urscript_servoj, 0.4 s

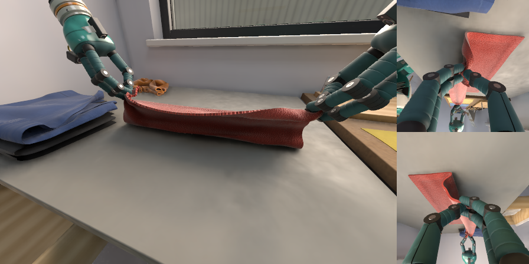R joints 95 79 -76 124 101 -52 -111, 426 -116 902, 5 48 -87, -99 11 1, 0, tips 0 -1 143, 12 2 145, -12 -1 144. L joints 58 83 -34 105 -69 78 31, 456 270 899, -4 -48 -88, 100 -5 -2, 0, tips 0 9 145, 12 -6 146, -12 -6 147. Torso joints 424. Base. Head 14 32. Camera 189 22 980, 83 21 -52, 25 -97 0
servoj([1.6595, 1.3759, -1.3232, 2.1645, 1.7664, -0.9112, -1.9313]) # right
rq_move(255) # right
set_thumb([0.000, -0.001, 0.143]) # right
set_index([0.012, 0.002, 0.145]) # right
set_middle([-0.012, -0.001, 0.144]) # right
servoj([1.0183, 1.4410, -0.5896, 1.8282, -1.1961, 1.3561, 0.5368]) # left
rq_move(255) # left
set_thumb([0.000, 0.009, 0.145]) # left
set_index([0.012, -0.006, 0.146]) # left
set_middle([-0.012, -0.006, 0.147]) # left
set_torso([0.424])
set_base([0.000, 0.000, 0.0000])
set_head([0.2504, 0.5503])

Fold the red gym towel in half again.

servoj([1.6344, 1.4452, -1.3515, 2.3917, 1.4834, -0.8270, -1.6828]) # right
set_thumb([0.000, 0.024, 0.125]) # right
set_index([0.012, -0.020, 0.132]) # right
set_middle([-0.012, -0.018, 0.134]) # right
servoj([0.7789, 1.6442, -0.4945, 2.0649, -1.1648, 1.0804, 0.5162]) # left
set_thumb([0.000, -0.022, 0.125]) # left
set_index([0.012, 0.018, 0.133]) # left
set_middle([-0.012, 0.019, 0.132]) # left
set_base([0.000, 0.000, -0.0002])
set_head([0.2517, 0.5490])
